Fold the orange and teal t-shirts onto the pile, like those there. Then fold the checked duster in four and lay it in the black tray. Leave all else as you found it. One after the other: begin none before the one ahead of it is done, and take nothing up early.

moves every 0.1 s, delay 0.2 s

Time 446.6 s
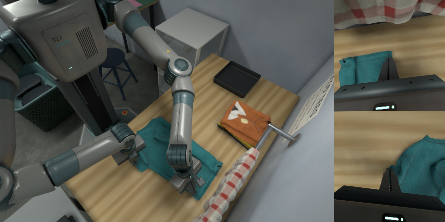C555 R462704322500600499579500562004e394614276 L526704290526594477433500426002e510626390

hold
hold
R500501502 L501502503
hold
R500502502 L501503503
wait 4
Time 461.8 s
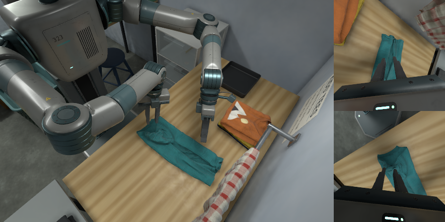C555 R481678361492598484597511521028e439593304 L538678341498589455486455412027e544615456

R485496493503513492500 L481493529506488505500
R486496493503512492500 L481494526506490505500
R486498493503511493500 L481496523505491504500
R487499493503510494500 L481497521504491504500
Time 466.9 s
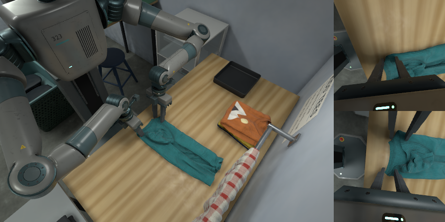C555 R464704361519598506573490432034e409624285 L488704381497598479575489435040e539634465

hold
R499500501500500500503
R499501501500500500503 L499501500
R499501501500500500503 L499502499
R499501500500500500497 L499503499
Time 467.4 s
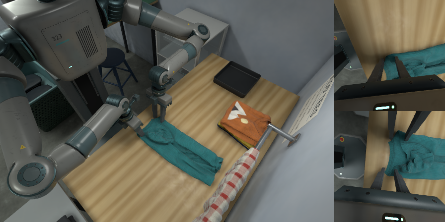C555 R464704361519598506573490433037e409624285 L488704381497598479575489435040e539634465

R499501500 L499503499500500500497
R499502500 L499504500
hold
L499503500
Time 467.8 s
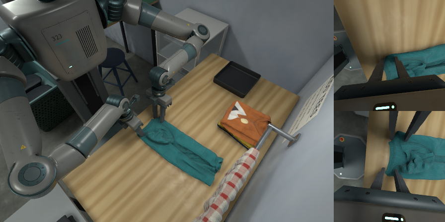C555 R464704361519598506573490433034e409625285 L488704381496598480575489435037e538634465

R500502500
R500502500500500500503 L499502500500500500500
L499502500500500500503
L500503499
R500502499500500500494 L501502498500500500496
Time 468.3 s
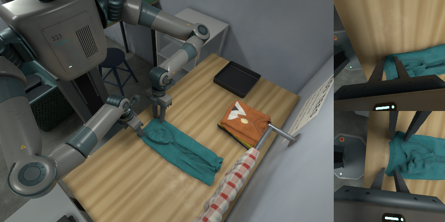C555 R465704361519598506573490433037e409625285 L488704381496598480575490435037e538634464

R501502498 L501502498
R502502498500500500496 L503502496499500499494
R503502497 L504502496
R503502497500500499496 L503502496499500500495
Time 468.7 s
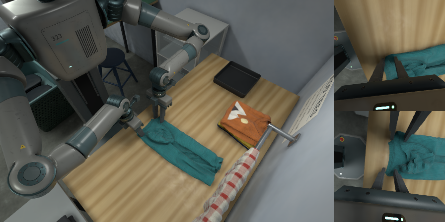C555 R465704361519598506573490433027e409625285 L488705381496598481575490435028e538634464

R503502497 L504502496
R502501497500500499495 L503502497500499500494
R502502497 L503502497
R502502497499501500495 L503502498500500500495
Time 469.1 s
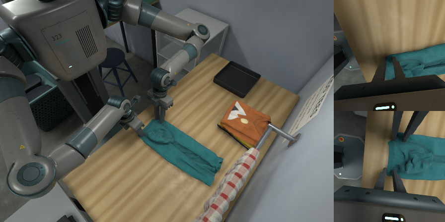C555 R466704360519598506573490433018e408625285 L489704380496598480575490435018e538634464

R502502497 L503502497
R502502497500500500493 L503502498500500500493
R502502498500500500493 L502502498500500499493
hold
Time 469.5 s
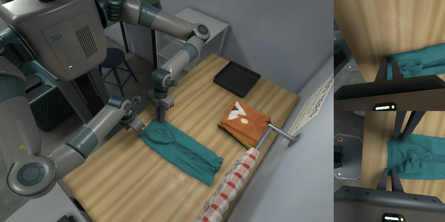C555 R467704359520598505573489432006e409624285 L490704379496598480575490435006e539633464

R500502499 L501503500
hold
hold
hold
hold
R500503499
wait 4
R499502500
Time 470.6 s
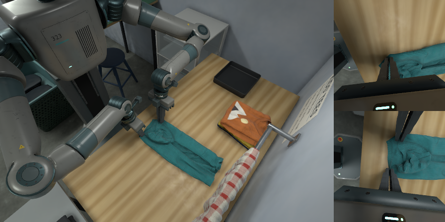C555 R467704359520598506573489432005e408624285 L491704378496598480575489435006e539633463

hold
hold
R500503499
hold
hold
hold
hold
L500504500
L500503500
R499502500
hold
R500503499
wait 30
R497497501 L498497503
R494490503499500499500 L496490506
